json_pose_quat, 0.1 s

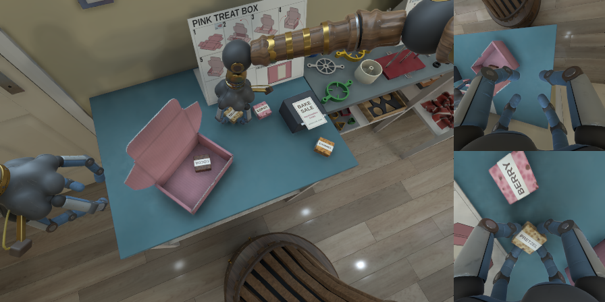R 685 -296 21, 0 0 -100, 2 100 0, 51, tips 0 -36 178, 35 0 179, 0 34 178, -35 0 178. L 690 201 217, -15 -27 -95, -33 92 -21, 63, tips 0 41 179, 41 0 179, 0 -42 179, -42 0 179. Base. Camera 388 53 763, 26 -28 -93, -71 -71 2
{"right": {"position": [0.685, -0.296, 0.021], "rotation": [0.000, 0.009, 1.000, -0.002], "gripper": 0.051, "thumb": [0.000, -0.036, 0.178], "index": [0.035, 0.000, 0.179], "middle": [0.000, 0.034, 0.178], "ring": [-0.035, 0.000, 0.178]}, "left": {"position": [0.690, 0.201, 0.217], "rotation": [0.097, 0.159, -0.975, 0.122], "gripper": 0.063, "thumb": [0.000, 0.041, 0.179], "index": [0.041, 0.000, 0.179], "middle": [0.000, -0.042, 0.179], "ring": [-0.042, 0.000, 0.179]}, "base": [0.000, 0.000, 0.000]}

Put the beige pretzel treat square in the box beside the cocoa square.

{"right": {"position": [0.685, -0.296, 0.043], "gripper": 0.036, "thumb": [0.000, -0.029, 0.175], "index": [0.023, 0.000, 0.174], "middle": [0.000, 0.023, 0.174], "ring": [-0.023, 0.000, 0.174]}, "left": {"thumb": [0.000, 0.042, 0.179]}}
